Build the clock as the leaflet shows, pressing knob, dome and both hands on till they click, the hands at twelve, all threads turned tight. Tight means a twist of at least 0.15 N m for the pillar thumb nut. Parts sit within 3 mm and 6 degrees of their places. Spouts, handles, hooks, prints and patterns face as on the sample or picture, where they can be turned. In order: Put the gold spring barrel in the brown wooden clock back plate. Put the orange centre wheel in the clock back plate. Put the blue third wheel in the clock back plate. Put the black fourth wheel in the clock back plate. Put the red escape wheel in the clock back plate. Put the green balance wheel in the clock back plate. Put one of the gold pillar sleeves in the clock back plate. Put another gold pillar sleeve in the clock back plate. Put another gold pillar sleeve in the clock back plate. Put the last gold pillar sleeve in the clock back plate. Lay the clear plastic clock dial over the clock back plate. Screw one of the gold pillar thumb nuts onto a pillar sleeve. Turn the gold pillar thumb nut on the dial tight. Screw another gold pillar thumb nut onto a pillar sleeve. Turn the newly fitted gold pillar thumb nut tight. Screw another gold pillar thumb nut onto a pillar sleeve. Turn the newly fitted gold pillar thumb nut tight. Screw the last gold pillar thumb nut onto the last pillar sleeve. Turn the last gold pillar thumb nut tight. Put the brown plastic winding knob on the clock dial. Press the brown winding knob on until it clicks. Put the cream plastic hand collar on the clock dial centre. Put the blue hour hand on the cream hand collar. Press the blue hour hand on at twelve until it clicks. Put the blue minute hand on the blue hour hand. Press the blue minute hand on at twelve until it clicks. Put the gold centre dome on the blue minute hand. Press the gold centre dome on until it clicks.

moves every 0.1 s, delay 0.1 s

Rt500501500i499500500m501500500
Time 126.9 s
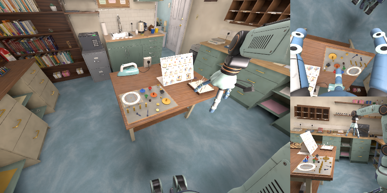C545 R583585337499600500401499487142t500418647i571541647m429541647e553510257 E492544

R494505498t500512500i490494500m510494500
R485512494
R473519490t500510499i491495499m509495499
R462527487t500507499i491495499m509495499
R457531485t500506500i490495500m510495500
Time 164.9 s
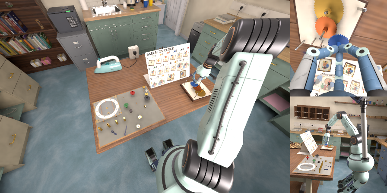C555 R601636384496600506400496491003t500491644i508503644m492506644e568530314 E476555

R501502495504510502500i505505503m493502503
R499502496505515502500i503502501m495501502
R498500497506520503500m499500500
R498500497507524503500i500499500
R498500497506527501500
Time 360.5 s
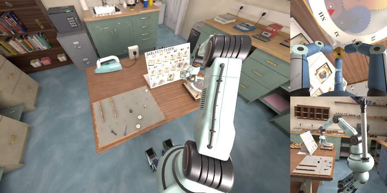C556 R593647399500600500443500418029t500477633i520511633m481511633e566544327 E476555

hold
Rt500505500i495497500m504497500
R500500500500502500500
R500500500500504500500t500505500i495497500m505497500
R500500500500508500500t500504500i499500499m501500500
R500501500500515500500t500500499i497499498m502499499
R500501500500532500500t500501498i494497496m505497497
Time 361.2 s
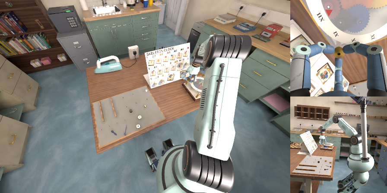C556 R593647399500600500438500422021t500482633i517509634m484509633e566544327 E476555

R500500500500548500500t500503497i491495495m507495495
R500500500501556500500t500505497i491496495m508495495
R500500500501558500500m507496495
R500500500500558500500
R500500500500558500500
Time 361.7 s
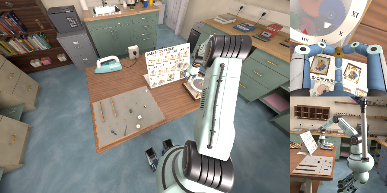C556 R593647399500600500400500496019t500482632i516508633m485508632e566544327 E476555

R500500500500559500500
R500500500501559500500
R500500500501558500500
R499499500500558500500
R499500500500557500500
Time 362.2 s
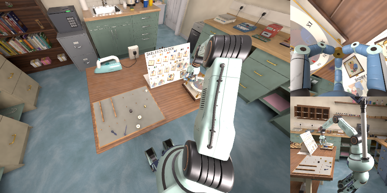C556 R593647399500600500451499587019t500482632i516508633m485508632e566544327 E476555

R499500501500558499500
R499499501501559499500
R499500501501559500500
R500500500501558500500
R500500501500558500500
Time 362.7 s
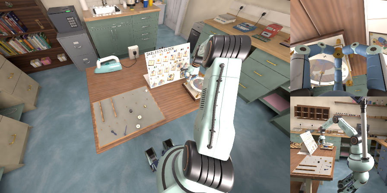C555 R593647399500600500555500584019t500482632i515508632m484508632e566544327 E476555

R499500501500557500500
R499499501501559500500
R500500501501558499500
R500500501500559499500
R500499501500559500500
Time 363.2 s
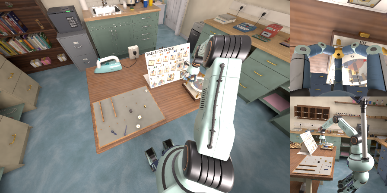C555 R593647399500600500599500490019t500482632i515509633m484508632e566544327 E476555

R500500501501558500500
R500500501501559499500
R500499501500558499500
R500500501500559500500
R500500501501554500500
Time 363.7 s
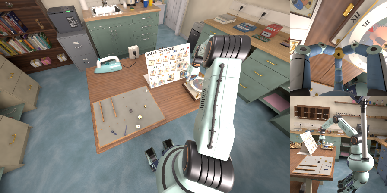C555 R593647399500600500536500407019t500483632i515509633m484509632e566544327 E476555

R500499500501535499500
hold
R500500501
hold
Rt500502499i494497497m506496497
